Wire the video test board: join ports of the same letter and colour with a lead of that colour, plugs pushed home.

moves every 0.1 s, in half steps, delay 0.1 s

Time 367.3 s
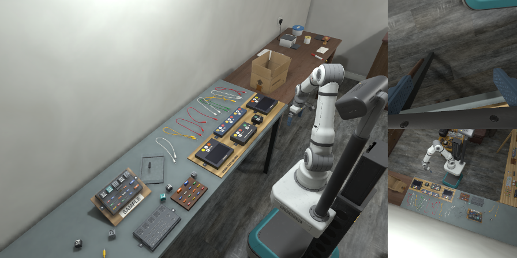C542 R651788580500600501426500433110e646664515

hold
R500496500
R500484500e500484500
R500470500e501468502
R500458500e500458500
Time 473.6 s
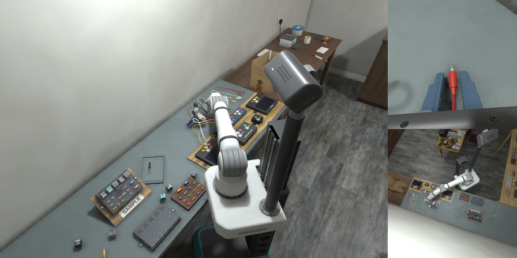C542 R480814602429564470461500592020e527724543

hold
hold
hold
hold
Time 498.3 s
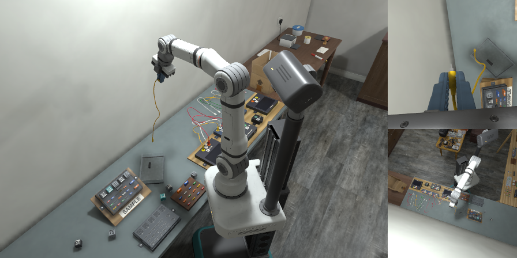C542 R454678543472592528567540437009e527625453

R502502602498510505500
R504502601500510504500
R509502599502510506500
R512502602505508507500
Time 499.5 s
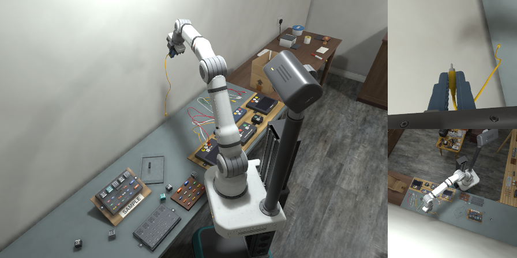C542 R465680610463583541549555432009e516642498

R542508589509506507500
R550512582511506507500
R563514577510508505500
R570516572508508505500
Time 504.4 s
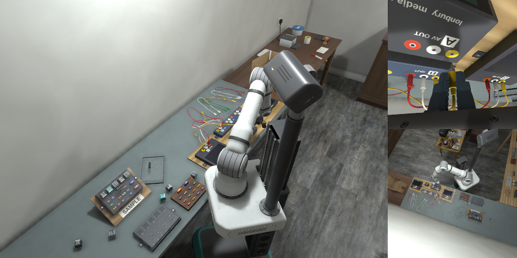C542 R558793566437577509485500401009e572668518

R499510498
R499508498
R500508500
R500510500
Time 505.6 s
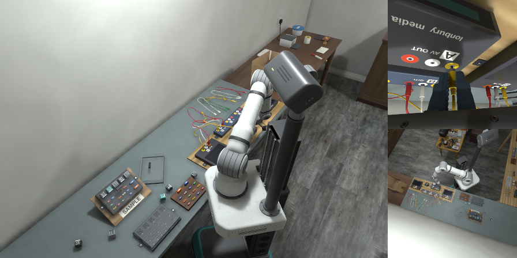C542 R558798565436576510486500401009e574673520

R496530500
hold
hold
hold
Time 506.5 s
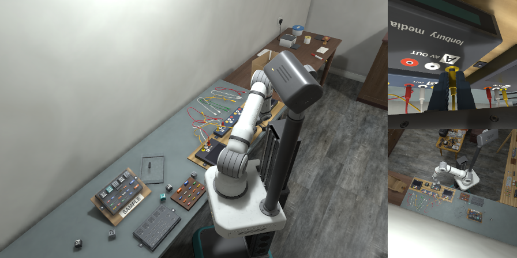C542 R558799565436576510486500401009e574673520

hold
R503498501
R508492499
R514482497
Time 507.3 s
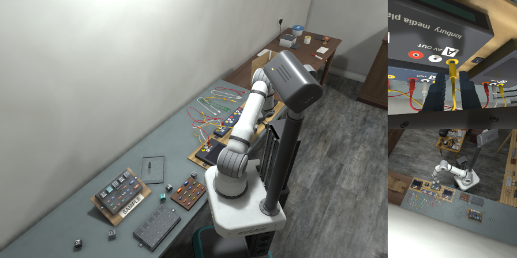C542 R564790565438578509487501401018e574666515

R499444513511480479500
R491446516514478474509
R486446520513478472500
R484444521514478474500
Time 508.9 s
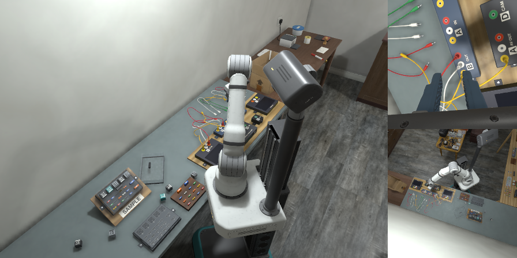C542 R546754590494596529563526427027e540642501

R453500558518472480500
R451498559519474482500
R450496559519474482500
R450498559519472482500
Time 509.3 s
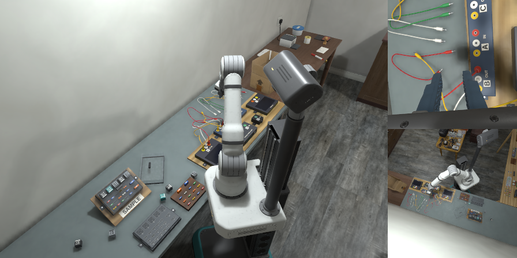C542 R536754603500592540580524445027e534645506

R448498562522472483500
R448500562522472485500
R448502562520472486500
R450508559520472486500
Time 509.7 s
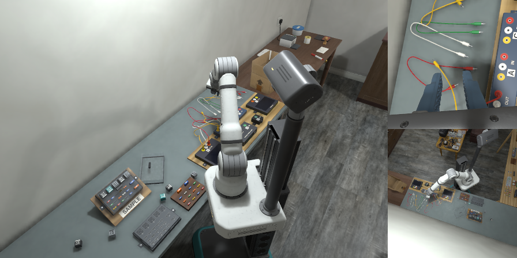C542 R525754616501584554592520466027e528650511

R457530550517472487500
R462552542514472486500
R471574536512472487500
R474588529508470488500
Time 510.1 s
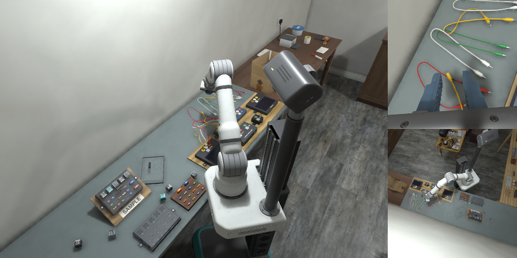C542 R516762627497577563599513489027e525660520

R477592525507470491500
R481586522507472491500
R482578520506476493500
R484570519507478495500
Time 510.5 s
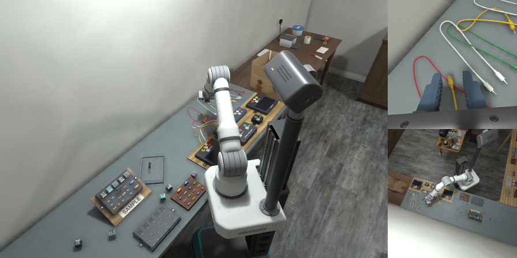C542 R511781633489575566599505510027e524674529

R485564518507478497500
R485562516506478498500
R487558516506480498500
R488552513506484498500
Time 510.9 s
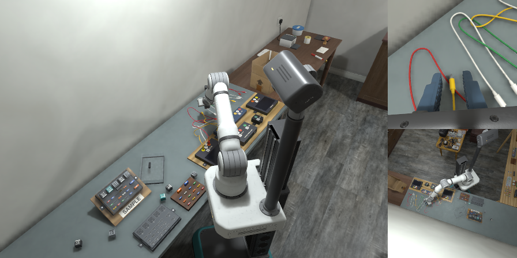C542 R507795636480572567596502527027e525686536

R491538510504488499500
R494524507503492501500
R497510503503496501500
hold
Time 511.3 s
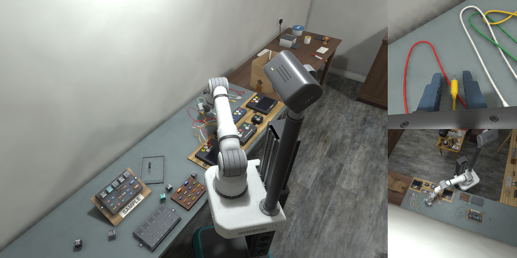C542 R505803638475570567594500534027e525693538

hold
hold
hold
hold
R499508498493502498493
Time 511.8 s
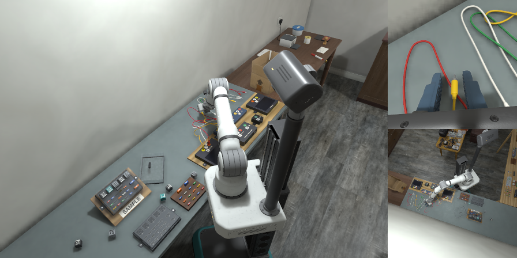C542 R505803638475570567594500534027e525692538

R499516498485506495500
R499520498485506495500
R502518499488506496500
R504514500490506497500
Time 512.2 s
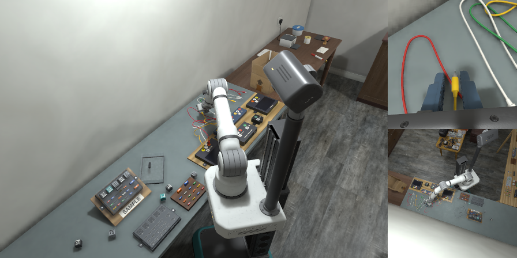C542 R505806638479576561595501531020e524695539

R501506502495504498500
hold
hold
hold
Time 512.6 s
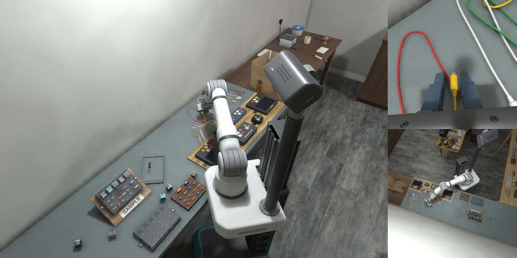C542 R505808638482579559596500529020e523696539

R501506497497498499500
R501512497497496499500
R502518499497496499500
R500520500
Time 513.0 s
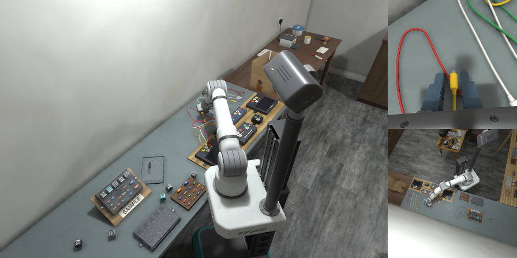C542 R505809638481579558595500531020e523697539

R499518498
R499512498
R500506500
hold
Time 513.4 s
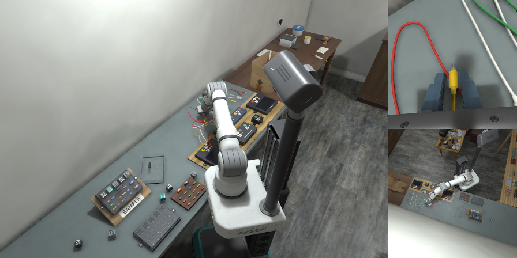C542 R505813638481580557595500531020e523700540

hold
hold
R500498500500500500480
hold
R500500500
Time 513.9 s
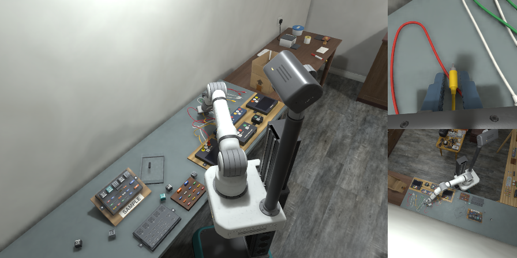C542 R505813638481580557595500531013e523700540

hold
hold
hold
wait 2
R500492500
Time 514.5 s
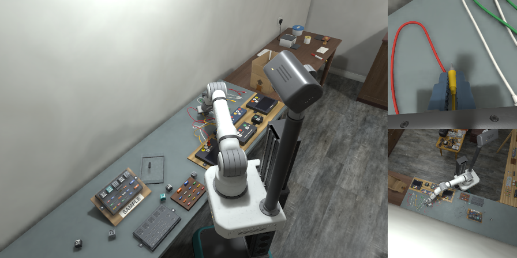C542 R505813638481580557595500531009e523700540

R500480500
R504460499500502504500
R507444495497504510500
R512434491492508518500
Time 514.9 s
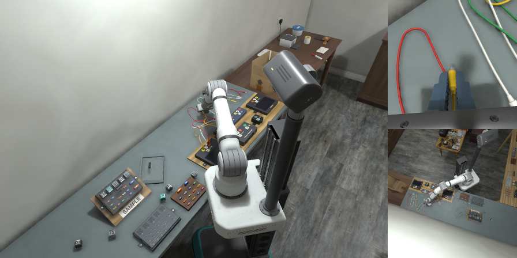C542 R506805638479579557595503530009e524693538

R514430486490512525500
R518428485489514528500
R520426486487516528500
R520426484485516529500
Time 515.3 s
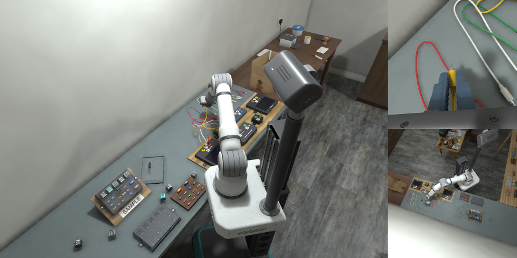C542 R510789635469579553595524519009e530682534

R520424484483514530500
R520422484483514528500
R522422483483514528500
R520422484482516526500
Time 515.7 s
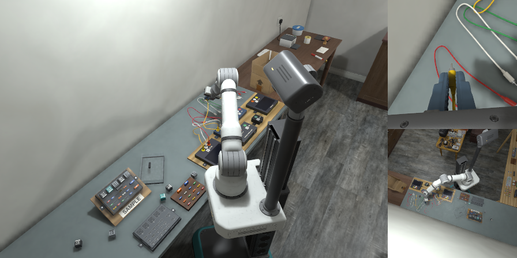C542 R514773631458577548589546504009e536672529

R524424485479516525500
R527434481479514523500
R535452479478514521500
R542472476475516518500
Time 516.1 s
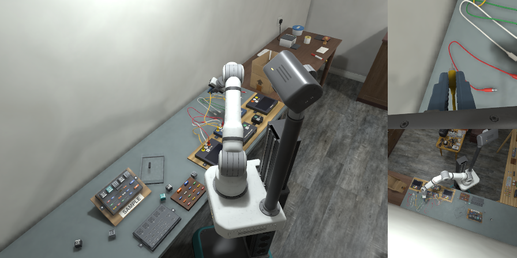C542 R520759627450576541579560486009e542665524

R549488471472516517500
R555496469473518514500
R556500468473518514500
R556502466471518515500
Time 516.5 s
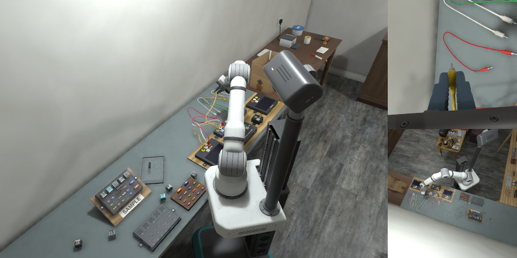C542 R532757620446577533568563464009e549665523

R554504467471518513500
R553504470470516511500
R549506471470516511500
R541518474470516511500
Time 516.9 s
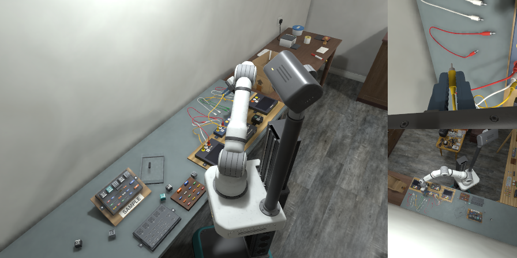C542 R543758613442578523556559442009e556667523

R532532477469514509500
R521546482467510510500
R514556486467510508500
R510560488466510506500
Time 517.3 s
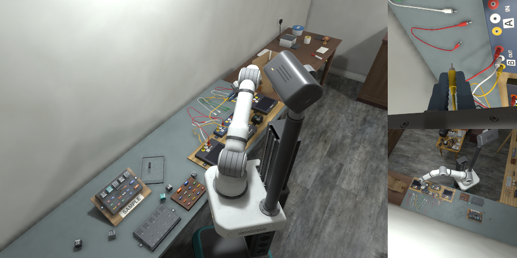C542 R549768609438578509546546424009e561676527

R510560486468508506500
R510562486467508504500
R508564486465510504500
R503562486467508502500
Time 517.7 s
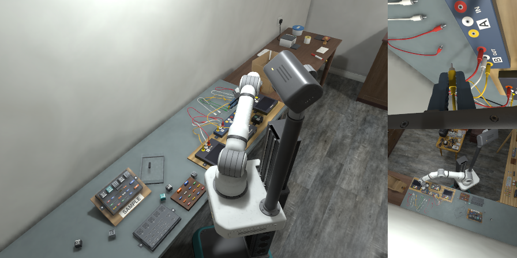C542 R551781606435576494539527412009e564691533

R499560485468506499500
R489552487470504499500
R483544489473502497500
R484530491480502499500
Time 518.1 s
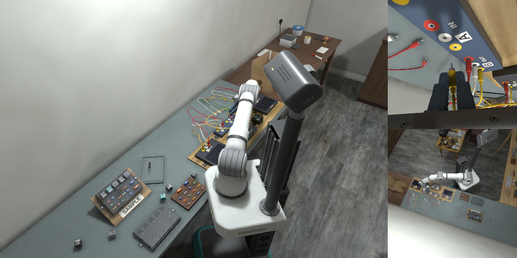C542 R549793604435573479536505407009e563706538

R489518493487500500500
R494508496
hold
hold
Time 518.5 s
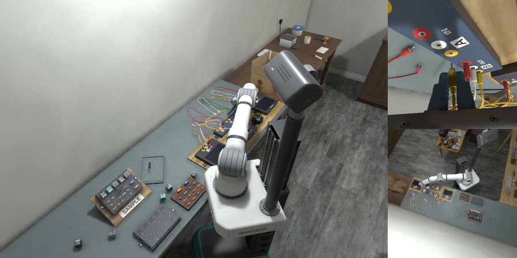C542 R548795603435572475536500407009e562710539

hold
R500502500501500497500
R500506500504500488500
R498508501508500480500
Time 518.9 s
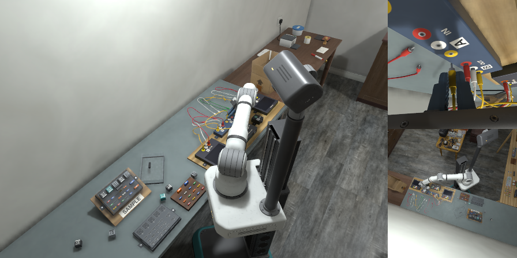C542 R548796603438574476536500407009e561708539

R498508501507500485500
R502510499
R502510499
R500510500
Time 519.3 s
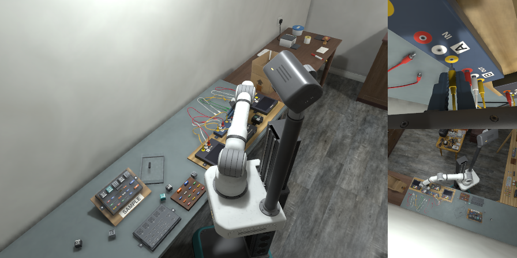C542 R548798603443579478536500407009e560704538

R500510500
R500510500
R500512500
R500514500
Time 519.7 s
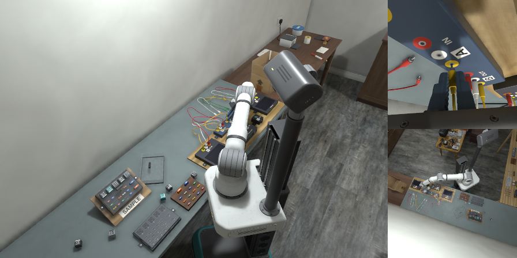C542 R548799603443579478536501407009e560706539

R500518500
R498520501499502498500
R498524501
R498528501
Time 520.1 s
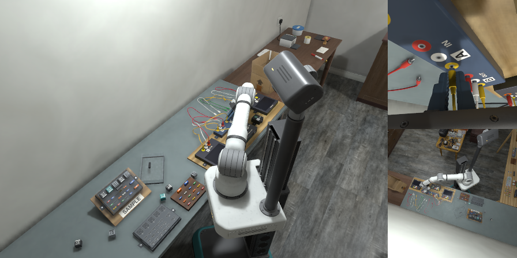C542 R548800603442578478536500407009e560708539

R501500502499500498500
hold
hold
R500498500
